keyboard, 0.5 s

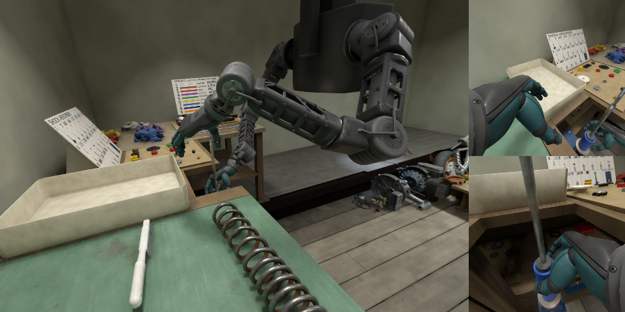R -100 459 778, -9 79 -61, -99 0 14, 40, tips 16 9 124, 15 84 125, 6 44 68, -10 41 60. L -108 180 591, -2 87 50, 100 0 4, 84, tips 15 3 124, 21 -96 126, 4 -96 126, -12 -97 122. Base. Camera 1182, -2 35 94, 100 7 0

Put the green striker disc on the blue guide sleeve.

R> r11 w4 x1 thumb -1 1 0 index 0 -1 0 middle 0 0 3 ring 0 0 4 L> x1
